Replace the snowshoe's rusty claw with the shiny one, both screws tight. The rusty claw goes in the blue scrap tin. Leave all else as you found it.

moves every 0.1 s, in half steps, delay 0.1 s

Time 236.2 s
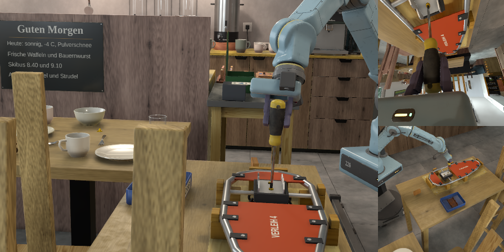C512 R552559529486586451597502476031e604485616

R492512498502536496500
R496512500501528498500
R498514499503520499500
R498514499503518499500
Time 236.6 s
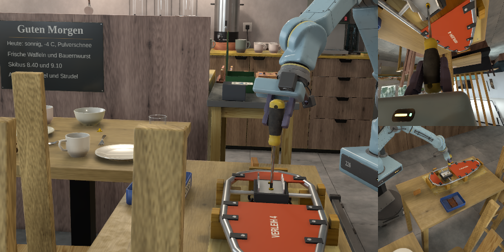C512 R551559528475586455589501454031e610483611

R495512502502518496500
R495512502502516496500
R495514502502516496500
R500500500500498500500
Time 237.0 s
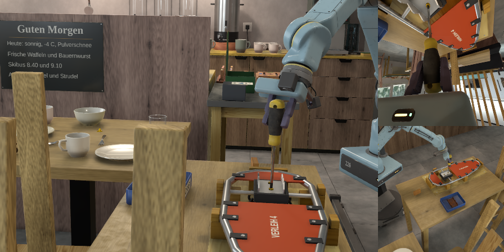C512 R551559528471586458584501445031e613483609

R500500500500494500500
hold
hold
hold
